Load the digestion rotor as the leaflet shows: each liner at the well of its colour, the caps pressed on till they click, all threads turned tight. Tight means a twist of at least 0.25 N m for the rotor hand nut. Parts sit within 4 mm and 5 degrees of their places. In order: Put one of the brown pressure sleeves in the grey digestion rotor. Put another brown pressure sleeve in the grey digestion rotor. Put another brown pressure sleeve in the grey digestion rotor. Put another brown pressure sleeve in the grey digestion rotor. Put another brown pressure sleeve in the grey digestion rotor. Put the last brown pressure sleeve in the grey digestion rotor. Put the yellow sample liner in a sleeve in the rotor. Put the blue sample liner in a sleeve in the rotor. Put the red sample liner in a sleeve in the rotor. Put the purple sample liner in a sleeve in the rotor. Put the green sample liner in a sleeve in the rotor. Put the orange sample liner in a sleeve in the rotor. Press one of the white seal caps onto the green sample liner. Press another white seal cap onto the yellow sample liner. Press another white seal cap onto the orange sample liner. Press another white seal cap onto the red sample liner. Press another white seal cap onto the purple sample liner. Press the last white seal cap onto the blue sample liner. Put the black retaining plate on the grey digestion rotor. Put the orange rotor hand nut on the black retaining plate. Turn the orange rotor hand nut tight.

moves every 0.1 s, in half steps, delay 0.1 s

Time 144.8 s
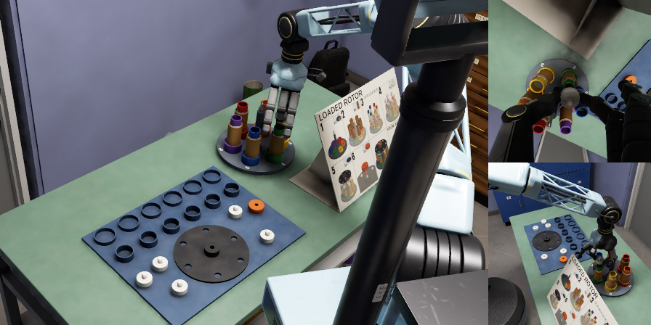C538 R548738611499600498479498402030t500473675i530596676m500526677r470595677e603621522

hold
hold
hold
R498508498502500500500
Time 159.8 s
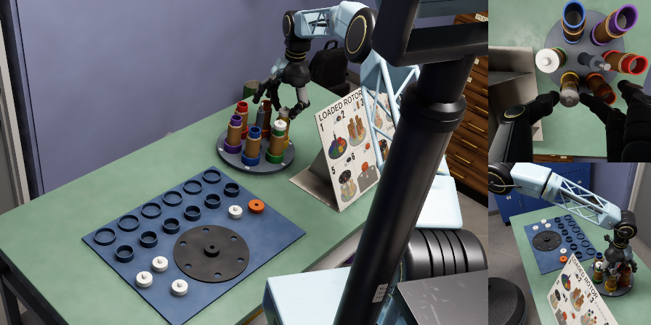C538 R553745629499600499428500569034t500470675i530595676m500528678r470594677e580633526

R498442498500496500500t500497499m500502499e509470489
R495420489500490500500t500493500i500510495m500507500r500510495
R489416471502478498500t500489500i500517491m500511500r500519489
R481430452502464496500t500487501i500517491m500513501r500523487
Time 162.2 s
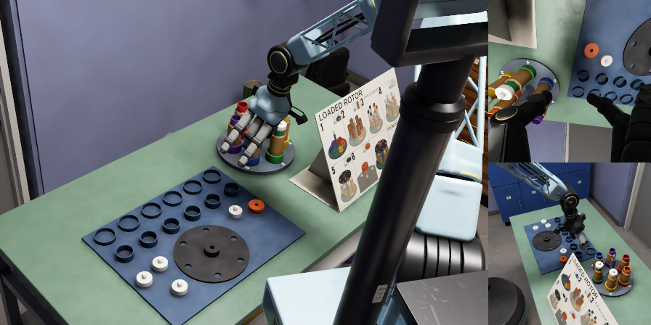C538 R530737574484598511443500418064t500455676i530623659m500543678r470624658e600593503

R481516450501454506500
R481518452501454506500e549526513
R480518454501454506500
R480520454499454508500
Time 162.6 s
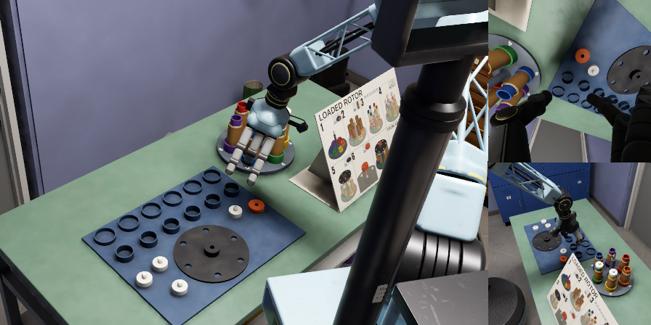C538 R526741564477597507474501403064t500455676i530623659m500543678r470624658e608596505

R479526450499454508500
R479536448499456506500
R477554446499458506500
R475572447497464506500
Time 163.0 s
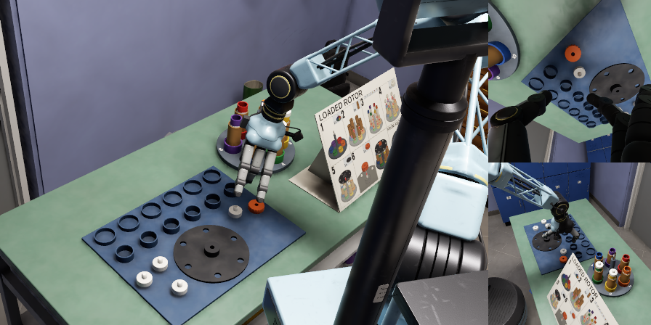C538 R522747553473596499507501400064t500455676i530623659m500543678r470624658e616604509

R485576464498478504500
R494566483
R498546496
R500532500
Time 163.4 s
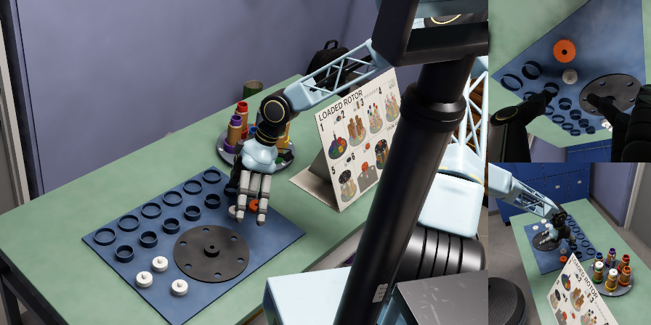C538 R519762547471595494521500402064t500455676i530623659m500543678r470624658e615615516

R502518500
R500510500
R500504500
hold
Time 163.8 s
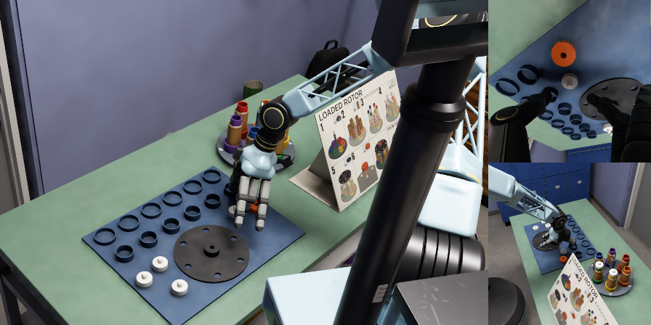C538 R519765547471595494521500402064t500455676i530623659m500543678r470624658e614617518

hold
hold
R500510500t500502500i500502498m500498500
R500524502t500505500m500495500
R500538502
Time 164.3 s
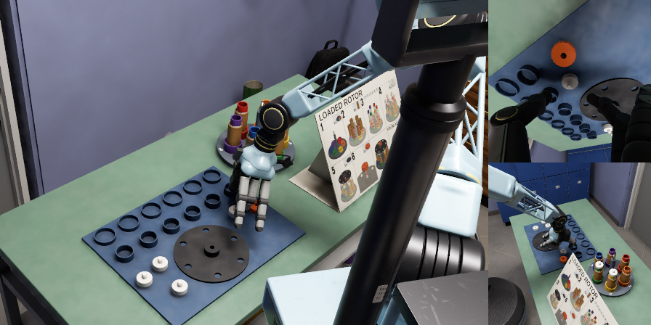C538 R519766547471595494521500402064t500455676i530623659m500543678r470624658e613618518

R500542502t500505500m500495500
R500538502t500505500m500495500
R502528500t500505500m500495500
R500518498t500505500m500495500
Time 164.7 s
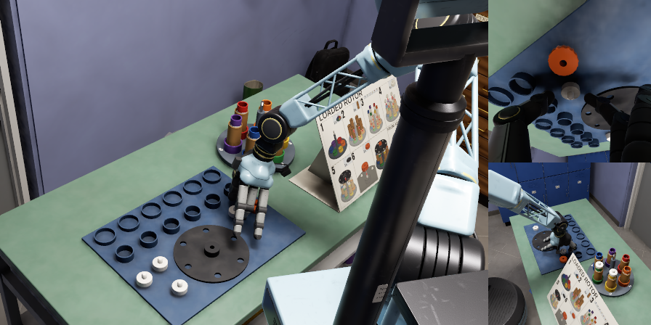C538 R519774548471595494521500402053t500460676i530622659m500537678r470624658e611623521

R500512500t500505500m500495500
Rt500505500m500495500
Rt500505500m500495500
Rt500505500m500495500
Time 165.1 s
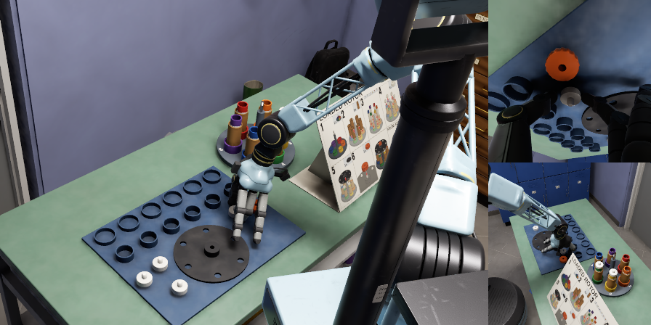C538 R519777547471595494521500402042t500466676i530622659m500531678r470624658e610625522

Rt500505500m500495500
Rt500505500m500495500
Rt500504499m500493498
R500498498t500514495i500499500m500478492r500497502
R500486498t500523491i500496504m500465484r500494505
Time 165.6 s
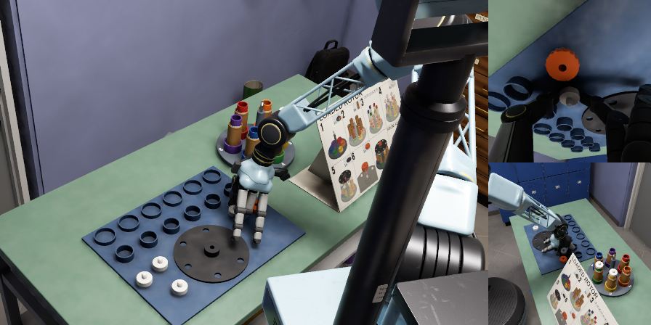C538 R519777547471595494521500402034t500470676i530622659m500527679r470624658e610625522

R500468500t500526489i500493506m500461481r500491508
R502440502t500526489i500493505m500461481r500492506
R502418504500504500500t500526490i500493505r500494504
R503400512500510500500t500525490i500493505r500495503
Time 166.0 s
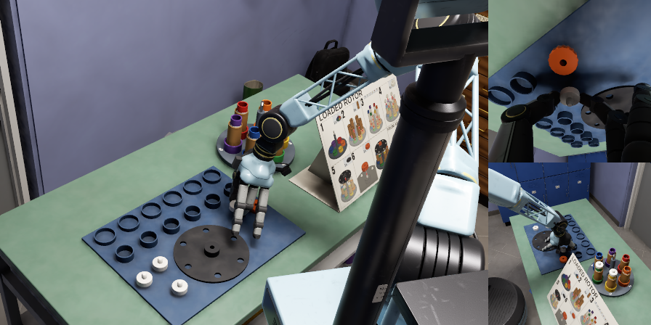C538 R519771547471595494521500402030t500472675i530615665m500526677r470614666e612621520

R504394520500520500500i500492505r500494504
R509400535498528500500r500493504
R511412549498534500500r500493504
R512430563498538500500i500496502
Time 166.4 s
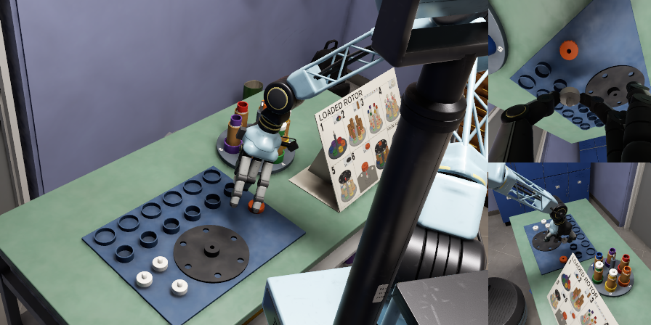C538 R520749552471596498507501400030t500473675i530606671m500526677r470607671e616606511

R515444572500540500500i500496502r500495503
R518458580500540500500
R520468586500540500500i500495502r500496502
R519478588500538500500
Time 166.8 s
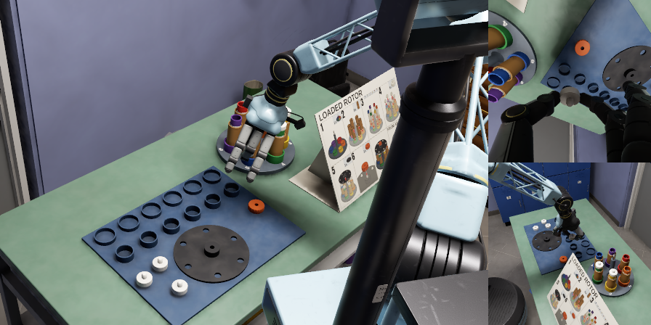C538 R523737567471596506479500402030t500473675i530602673m500526677r470601674e614599506

R519482588500538500500i500496502r500499500
R519480590502540498500i500496502r500499500
R519480590502540498500
R517480590502540500500r500497501
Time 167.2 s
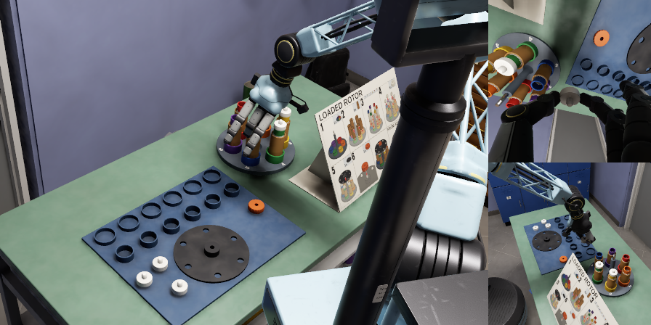C538 R527732586474596513452499412030t500473675i530597675m500526677r470598675e610600507

R519482588502540500500
R521480589502540498500
R517480590502538498500
R517480590502538498500
